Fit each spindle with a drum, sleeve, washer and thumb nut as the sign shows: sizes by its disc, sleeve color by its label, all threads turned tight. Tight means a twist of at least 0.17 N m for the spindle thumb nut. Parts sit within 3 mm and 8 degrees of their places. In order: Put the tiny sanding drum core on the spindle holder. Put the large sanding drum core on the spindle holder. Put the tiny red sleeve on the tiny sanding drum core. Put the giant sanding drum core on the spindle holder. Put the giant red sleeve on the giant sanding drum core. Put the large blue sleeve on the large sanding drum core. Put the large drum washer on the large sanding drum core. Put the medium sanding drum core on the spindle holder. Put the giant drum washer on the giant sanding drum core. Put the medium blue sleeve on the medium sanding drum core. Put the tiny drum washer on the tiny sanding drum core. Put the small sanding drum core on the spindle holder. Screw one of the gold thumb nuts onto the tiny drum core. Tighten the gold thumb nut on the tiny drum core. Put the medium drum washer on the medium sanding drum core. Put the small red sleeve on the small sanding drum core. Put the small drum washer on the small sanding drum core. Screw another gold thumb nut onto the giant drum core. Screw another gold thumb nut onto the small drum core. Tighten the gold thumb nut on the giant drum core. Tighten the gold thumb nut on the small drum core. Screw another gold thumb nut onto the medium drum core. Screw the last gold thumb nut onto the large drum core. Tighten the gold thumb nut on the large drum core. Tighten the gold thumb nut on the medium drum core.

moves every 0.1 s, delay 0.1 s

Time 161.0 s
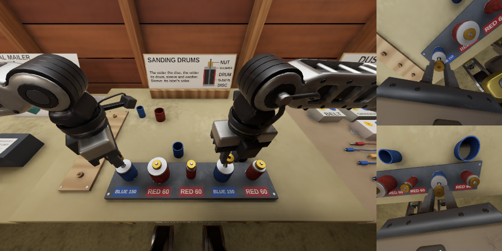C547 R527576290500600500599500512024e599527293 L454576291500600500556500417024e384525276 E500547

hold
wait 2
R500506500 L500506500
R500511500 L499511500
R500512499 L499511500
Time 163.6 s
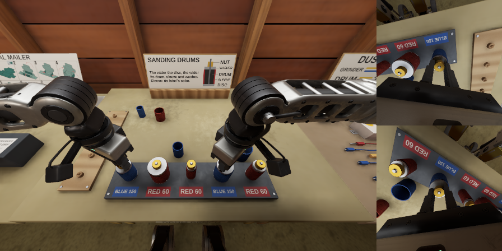C547 R527584291500600500419500441024e599533293 L454584291500600500414500550024e383529276 E500547

R500501501500555500500e499497500 L499501501500552500500
R500501501500554500500 L499501501500533500500
R500501500500554500500 L499501501500513500500
R500501500500555500500
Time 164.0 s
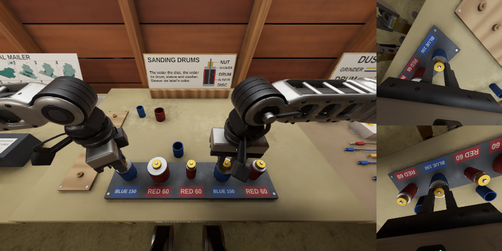C547 R527584291500600500404500527024e599533293 L454583291500600500458500591024e383529276 E500547

R500501500500555500500
R500501500500555500500
R500501500500551500500
R500501500500532500500
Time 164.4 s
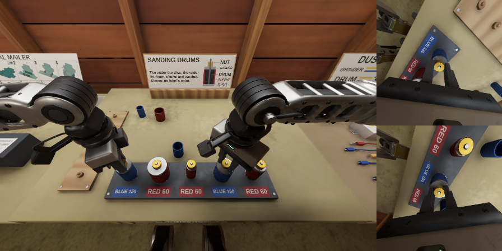C547 R527584291500600500444500583024e599534293 L454583291500600500458500591024e383529276 E500547

R500501500500512500500
hold
hold
R500501500500477500509e500496500 L499501501500477501510
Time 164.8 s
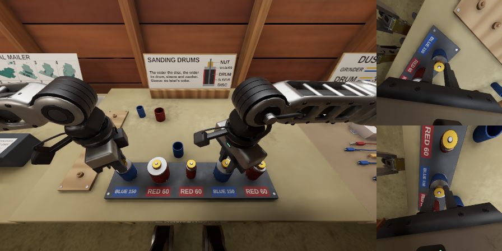C547 R527584291500600500461500592024e599534293 L454584291500600500458500591024e383529276 E500547

R500501500500454500500 L499501501500454501509
R500500500500445500500 L500501501500445500500e500498501
R500499500500445500500 L500500500501445500500
R500500500500445500500 L500499500501445500500
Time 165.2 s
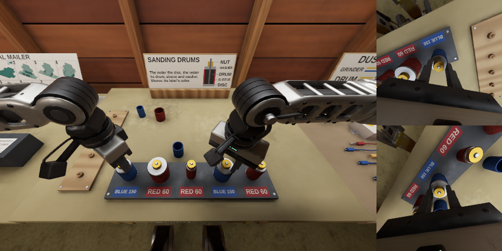C547 R527584290500600500410500543033e600533293 L454584291500600500408500540033e383529276 E500547

R500500500500445500500 L500500500500445500500
R500500500500445500500 L500500500500445500500e500499501
R500500500500445500500 L500500500500445500500
R500500500500445500500 L500500500500445500500
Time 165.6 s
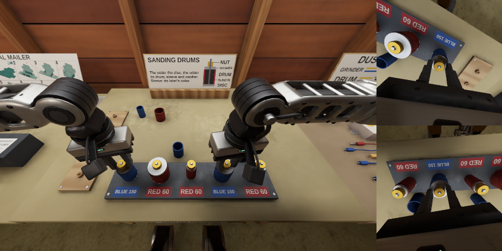C547 R528584290500600500404500474033e599533292 L454584291500600500405500470033e383529276 E500547

R500500500500445500500 L500500500500444500500
R500500500500445500500e501497500 L500500500500445500500e500498501
R500500500500445500500 L500500500500445500500
R500500500500445500500 L500499500500445500500
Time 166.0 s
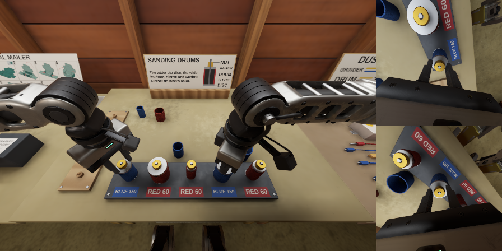C547 R528584290500600500462500408033e599533293 L454584291500600500466500406033e383529276 E500547

R500500500500445500500 L500500500500445500500
R500499500500445500500 L500500500500445500500e500499501
R500499500500445500500 L500500499500445500500
R500500500500445500500 L500500499500445500500
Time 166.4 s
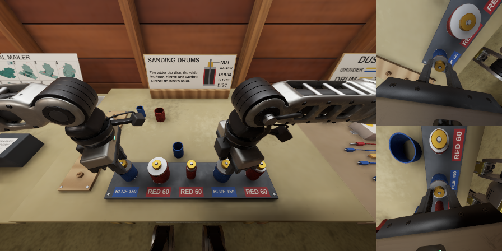C547 R527584290500600500541500409033e599533293 L454584291500600500545500411033e383529276 E500547

R500500500499445500500e501498500 L500500500500445500500e500499501
R500500500499445500500 L500500500500445500500
R500500501500445500500 L500500500500444500500
R500500500500445500500 L500500500500444500500
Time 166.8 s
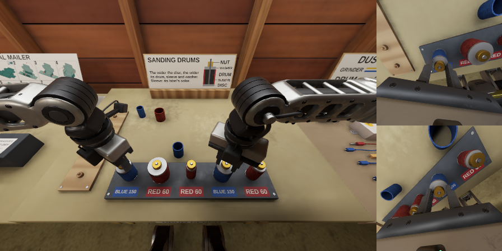C547 R527584290500600500594500467033e599533293 L454584291500600500596500472033e383529276 E500547

R499500500500445500500e501497501 L500500500500445500500e499497501
R500500500500445500500 L500500500500445500500
R500500500500445500500 L500499500500445500500
R500500500500445500500 L500499500500445500500
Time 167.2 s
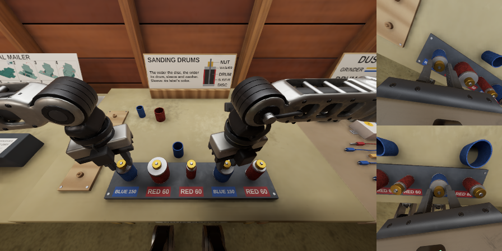C547 R527584291500600500593500537033e599532293 L454584291500600500591500541033e383528276 E500547

R500500500500445500500 L500500500500445500500
R500500500500445500500 L500500500500445500500
R500500500500449500500e500497500 L500500500500448500500e500497500
R500500500500467500500 L500500500500467500500
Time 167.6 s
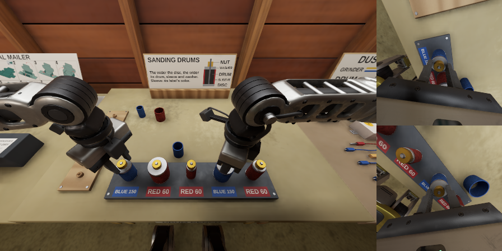C547 R527584290500600500538500593033e599532293 L454583291500600500533500594033e383529276 E500547

hold
hold
R500500500500500500488 L500500500500500500488
hold
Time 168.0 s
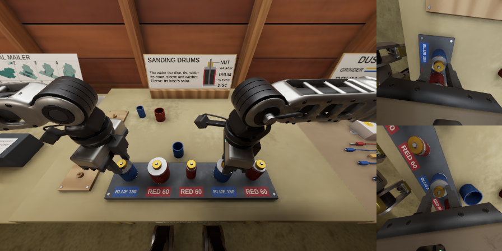C547 R527584290500600500519500598030e599532293 L454584291500600500514500599033e383528276 E500547

hold
hold
R500500500500504500500 L500500500500504500500
R500500500500523500500 L500500500500523500500
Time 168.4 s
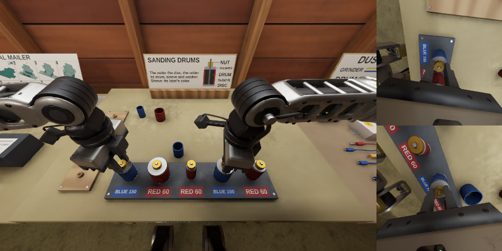C547 R527584290500600500519500598024e599532293 L454584291500600500515500599024e383528276 E500547

R500500500500543500500 L500500500500543500500
R500500500500553500500 L500500500500553500500
R500500500500555500500 L500500500500555500500
R500500500500555500500e501498500 L500500500500555500500e500499501
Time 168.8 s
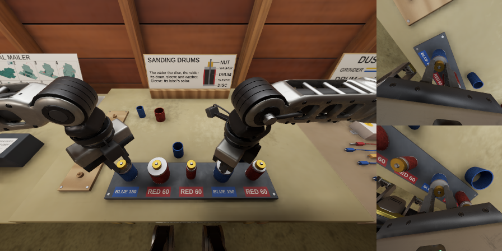C547 R527584290500600500573500568024e599532293 L454584291500600500569500572024e383529276 E500547

R500500500500555500500 L500500500500555500500
R500500500500555500500 L500500500500555500500
R500500500500555500500 L500500500500555500500e499499500
R500500500500555500500 L500500500500555500500
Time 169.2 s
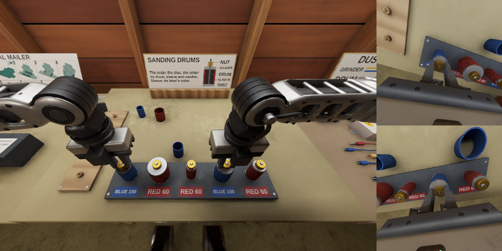C547 R527584290500600500600500494024e599532293 L454584291500600500600500499024e384529276 E500547

R500500500500555500500 L499500500500555500500
R500500500500555500500 L499500500500555500500
R500500500500555500500e500498500 L499500500500555500500e500498499
R500500500500555500500 L499500500500555500500
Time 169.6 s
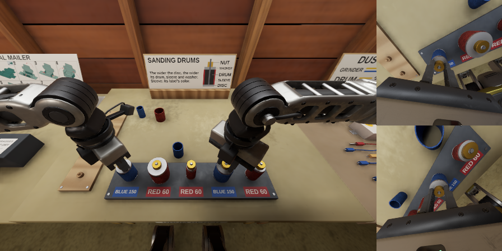C547 R527584290500600500565500424024e599533293 L454584291500600500568500427024e383529276 E500547

R500500500500556500500 L499500500500555500500
R500500500500556500500 L499500500500555501500
R500500500500555500500 L499500500500555501500
R500500500500555500500 L499500500500555500500e500499500
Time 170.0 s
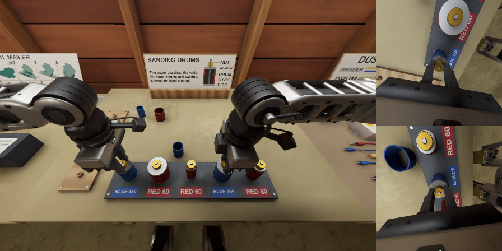C547 R527584290500600500488500401024e599533293 L454584291500600500494500400024e383529276 E500547

R500500500500555500500 L499500501500555500500
R500500500500555500500e500497500 L499500501500555500500
R500500500500555500500 L499500501500555500500
R500500500500555500500 L499500501500555500500
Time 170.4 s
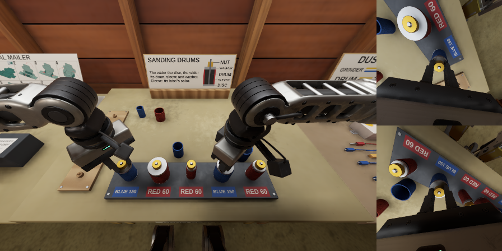C547 R527584290500600500420500440024e599533293 L454584291500600500423500436024e383529276 E500547

R500500500500555500500 L499500501500555500500e500498501
R500500500500555500500 L499500501500555500500
R500500500500555500500 L499500501500555500500
R500500500500555500500 L499500501500555500500
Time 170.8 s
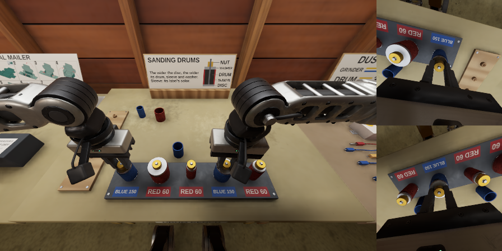C547 R527584290500600500401500517024e599533293 L454584291500600499401500512024e383529276 E500547

R500500500500555500500e501499500 L500500501501555500500e500499501
R500500500500555500500 L500500501501555500500
R500500500500552500500 L500500501500551500500
R500500500500533500500 L500500501500532500500
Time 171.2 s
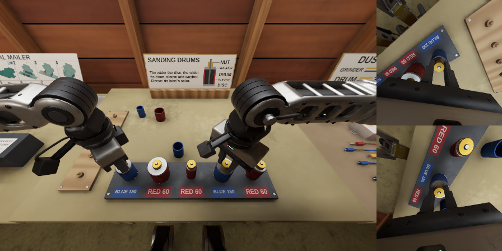C547 R527584290500600500444500583024e599533293 L454584291500600500440500580024e383529276 E500547

L500500501500512500500
hold
R500500500500500500500
hold
R500500500500496500509 L500500501500496500509
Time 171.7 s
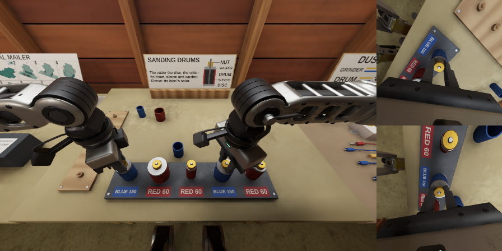C547 R527584290500600500461500592024e599534293 L454584291500600500457500590024e384529276 E500547

R500500500500479500500 L500500501500477500500
R500500500500459500500 L500500500500457500500e500498501
R500500500500450500500 L500500499500447500500
R500500500500448500500e501496500 L500500500500445500500
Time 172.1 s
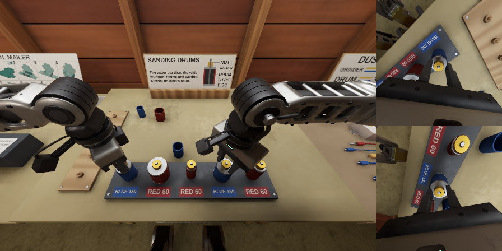C547 R527584290500600500435500576033e599534293 L454584291500600500430500572033e384529276 E500547

R500500500500448500500 L500500500500445500500
R500499500500448500500 L500500500500445500500e500499501
R500499500500448500500 L500500500500445500500
R500500500500448500500 L500500500500445500500
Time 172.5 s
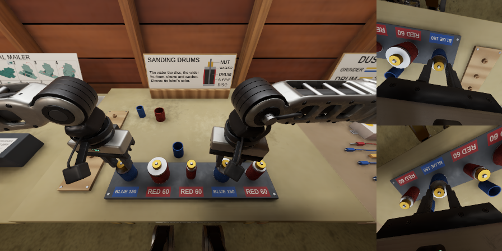C547 R527584290500600500400500510033e599533293 L454584291500600500400500499033e383529276 E500547

R500500500500448500500 L500500500500445500500
R500500501500448500500 L500500500500445500500e500498501
R500500500500448500500 L500500500500446500500
R500500500500448500500 L500500500500446500500
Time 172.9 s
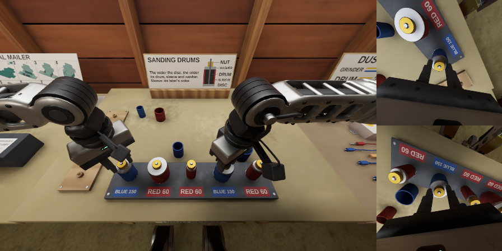C547 R527584290500600500422500438033e599533293 L454584291500600500432500427033e383529276 E500547

R500500500500447500500e501497500 L500500499500445501500
R500500500500448500500 L500500500500445501500
R500500500500448500500 L500500500500445500500e500498501
R500500500500448500500 L500500500500445500500
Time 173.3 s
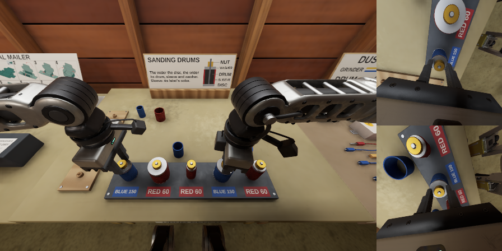C547 R527584290500600500497500400033e599532293 L454584291500600500516500401033e383529276 E500547

R500500500500448500500 L500500500500445500500
R500500500499448500500 L500500500500445500500
R500500500499448500500 L500500500500445500500e500499501
R500500500500448500500 L500500500500445500500
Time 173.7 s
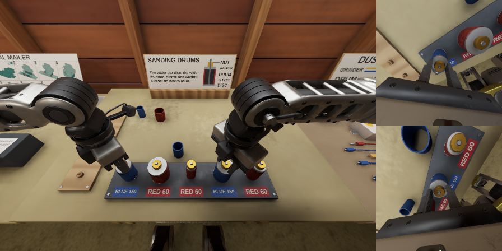C547 R527584290500600500567500426033e599533293 L454584291500600500583500444033e383529276 E500547

R500500500500448500500 L500500500500445500500
R500500500500448500500e501498500 L500500500500445500500
R500500500500448500500 L500500500500445500500
R500500500500448500500 L500500500500445500500
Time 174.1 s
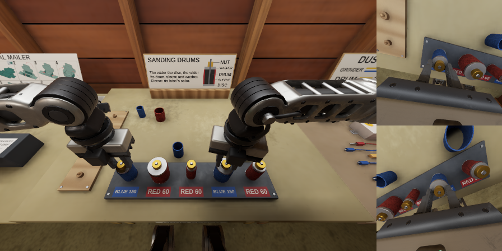C547 R527584290500600500600500493033e599533293 L454584291500600500598500521033e383529276 E500547

R500500500500447500500 L500500500500445500500e500498501
R500500500500451500481 L500500500500445500500
R500500500500469500500 L500500500500445500500
R500500500500492500500 L500500500500449500488
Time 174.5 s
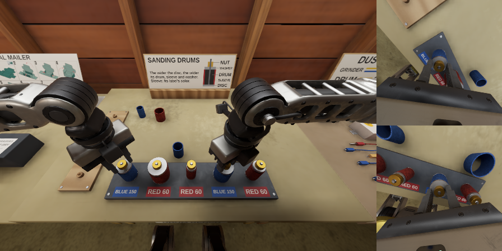C547 R527584290500600500583500556024e599533293 L454584291500600500560500580033e383529276 E500547

R500500500500520500500e501497500 L500500500500468500500
R500500500500541500500 L500500500500492500500
R500500500500550500500 L501500500500521500500e501498502
R500500500500552500500 L501500500501543500500
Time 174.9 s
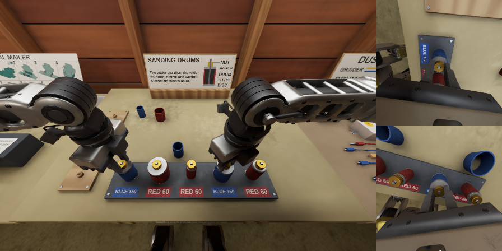C547 R527584290500600500596500529024e599532293 L454584291500600500521500598024e383529276 E500547

R500500500500552500500 L501500500500553500500
R500500500500552500500 L500500500500555500500e500499501
R500500500500553500500 L500500500500555500500
R500500500500553500500 L500500500500555500500
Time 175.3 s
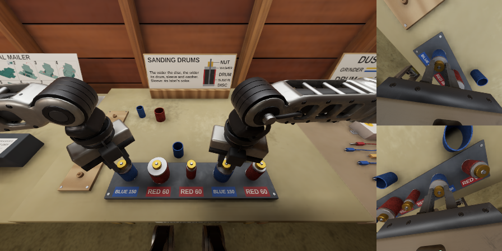C547 R527584290500600500593500463024e599533293 L454584291500600500577500564024e383529276 E500547

R500500500500552500500e499499500 L500500500500555500500
R500500500500552500500 L500500499500555500500e500499501
R500500500500552500500 L500500499500555500500
R500500500500552500500 L499500499499556500500
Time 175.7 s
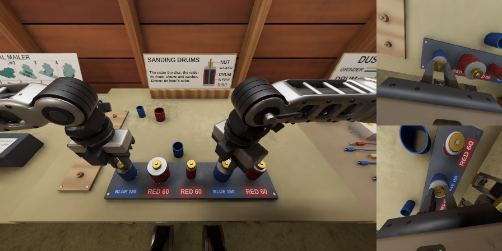C547 R527584290500600500532500405024e599533293 L454584291500600500598500478024e383529276 E500547

R500500500500552500500 L499500499499556500500e500499501
R500500500500552500500 L499500500500555500500
R500500500500552500500 L499500500500555500500
R500500500500553500500e499498500 L499500500500555501500
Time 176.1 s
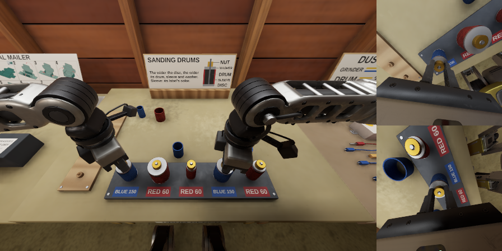C547 R527584290500600500466500406024e599533293 L454584291501600500559500419024e383529276 E500547

R500500500500553500500 L499500500500555501500
R500500500500552500500 L498500500500555500500e500498500
R500500500500552499500 L498500500500555500500
R500500500500552499500 L498500501500555500500
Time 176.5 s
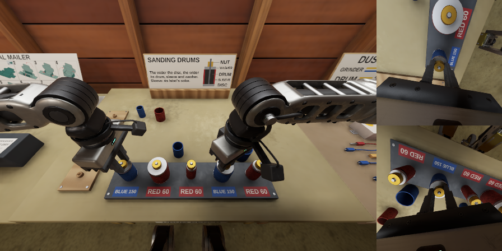C547 R527584290500600500410500456024e599533293 L454584291500600500482500402024e383529276 E500547

R500500500500552500500 L499500501500555500500
R500500500500552500500 L499500501501554500500e500498501
R500500500500552500500 L499500501501555500500
R500500500500552500500e500498500 L499500501501555500500
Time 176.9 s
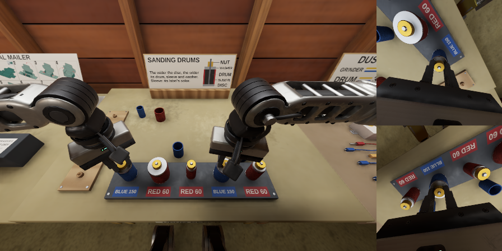C547 R527584290500600500408500540024e599534293 L454584291500600500411500454024e383529276 E500547

R500500500500552500500 L499500501500555500500
R500500500500549500500 L499500501500555500500
R500500500500531500500 L499500501500555500500
R500500500500512500500 L500500501501555500500
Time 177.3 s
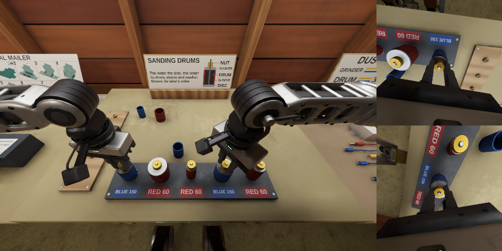C547 R527585290500600500452500588024e599534293 L454584291500600499403500523024e383529276 E500547

Re501500500 L500500501500555500500e500497500
L500500501500551500500
L500500501500532500500
L500500501500512499500
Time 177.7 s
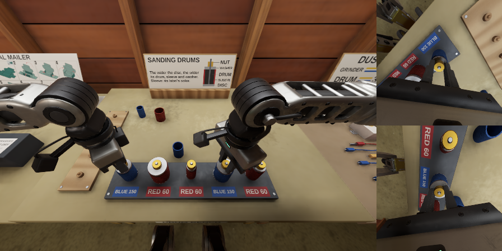C547 R527584290500600500462500592024e599534293 L454584291500600500453500588024e384528276 E500547

hold
L500500501500500500500
hold
L500500501500496500510
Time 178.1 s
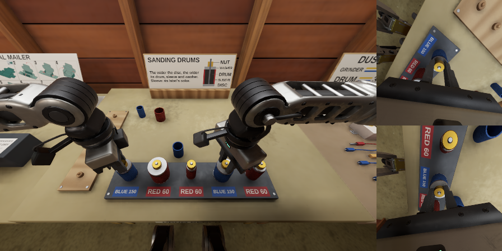C547 R527584290500600500461500592024e599534293 L454584291500600500458500591024e383529276 E500547

L500500501500478500509
L500500500500458500500
L500500500500448500500
L500500500500447500500e500499501
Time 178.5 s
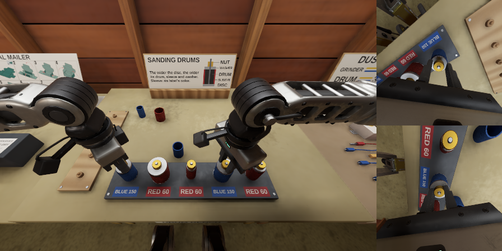C547 R527584290500600500461500592024e599534293 L454584291500600500419500559033e383529276 E500547

L500500500500447500500
R500500500500496500510 L500500500500447500500
R500500500500479500509 L500500499500447501500
R500500500500460500500 L500500500500447501500e501498502
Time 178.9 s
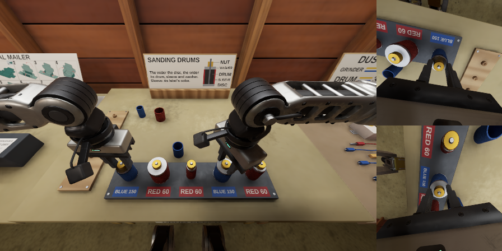C547 R527584290500600500456500590034e599534293 L454584291500600500400500494033e383529275 E500547

R500500500500450500500 L501500500500447500500
R500500500500448500500 L500500500500447500500
R500500500500448500500e501497500 L500500500500447500500
R500500500500449500500 L500500500500447500500
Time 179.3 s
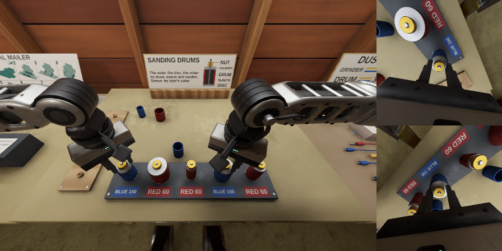C547 R527584290500600500408500538033e599534293 L454584291500600500433500425033e383529276 E500547

R500500500500449500500 L500500500500447500500e500498501
R500500500500448500500 L500500500500447500500
R500500500500448500500 L500500500500447500500
R500500500500448500500 L500500500500451500481
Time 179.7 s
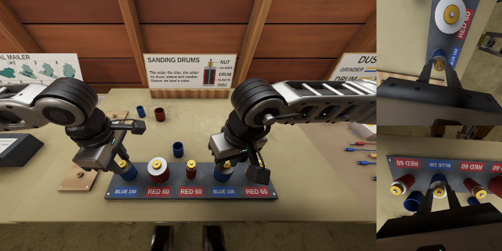C547 R527584290500600500407500464033e599533293 L454584291500600500506500400033e383529276 E500547

R500500500500448500500 L500500500500469500500
R500500500500448500500e501497500 L500500501500491500500
R500500500500449500500 L500500501500517500500
R500500501500452500481 L500500501500537500500
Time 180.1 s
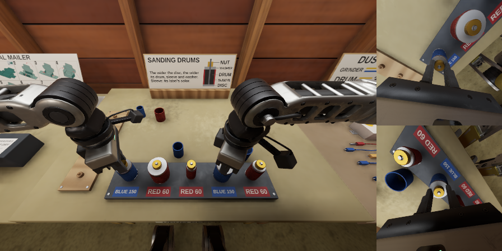C547 R527584290500600500466500406033e599533293 L454584291500600500532500405024e383530276 E500547

R500500501500469500500 L500500501500546500500e500497501
R500500500500492500500 L500500500500548500500
R500500500500521500500 L500500500500548500500
R500500500500544500500 L500500500500547500500
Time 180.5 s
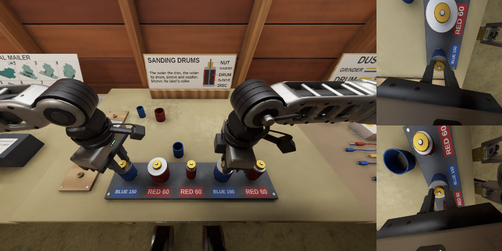C547 R527584290500600500488500401023e599533293 L454584291500600500472500404024e383529276 E500547

R500500500500554500500e501499500 L500500500500547500500
R500500500500555500500 L500500500500547500500e500499501
R500500500500555500500 L500500500500548500500
R500500500500556500500 L500500500500548500500
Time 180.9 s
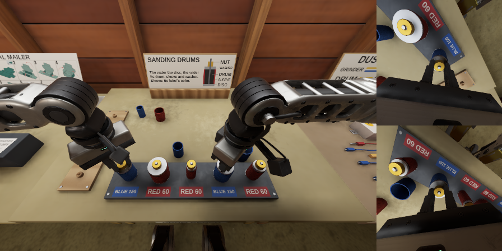C547 R527584290500600500422500438023e599533293 L454584291500600500417500444024e384529276 E500547

R500500500500556500500 L500500500500547500500
R500500500500552500500 L500500500500545500500
R500500500500538500500 L500500500500534500500e499497500
R500500500500523500500 L499500500500520500500
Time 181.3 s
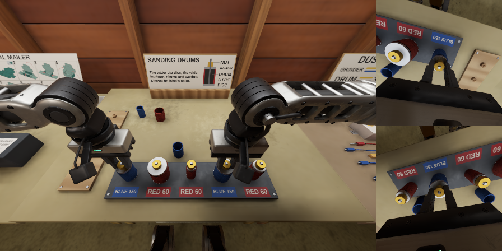C547 R527584290500600500400500509024e599534293 L454584291500600500400500506024e384529276 E500547

R500500500500512500500 L499500500500510500500
L499500500500505500500
R500500500500502500500
hold
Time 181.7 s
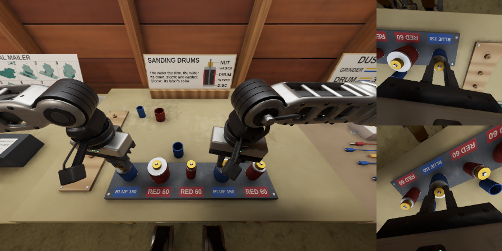C547 R527584290500600500403500523024e599534293 L454584291500600500402500520023e383529276 E500547

hold
R500500500500501500512
hold
hold
hold
